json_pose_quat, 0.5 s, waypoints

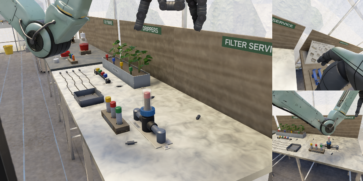R 712 -57 450, 0 0 -100, 100 0 0, 115, tips 19 -13 147, 30 125 149, 8 126 150, -14 48 85. Base. Camera 811 -627 500, -29 89 -35, 96 29 -5
{"arm": {"position": [0.712, -0.057, 0.450], "rotation": [0.000, -0.707, -0.707, 0.000], "gripper": 0.115, "thumb": [0.019, -0.013, 0.147], "index": [0.030, 0.125, 0.149], "middle": [0.008, 0.126, 0.150], "ring": [-0.014, 0.048, 0.085]}, "base": [0.000, 0.000, 0.000]}

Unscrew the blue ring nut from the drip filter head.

{"arm": {"position": [0.699, -0.028, 0.431], "rotation": [0.003, -0.743, -0.669, -0.026], "gripper": 0.097, "thumb": [0.020, -0.002, 0.149], "index": [0.031, 0.110, 0.150], "middle": [0.008, 0.114, 0.150], "ring": [-0.014, 0.049, 0.080]}}
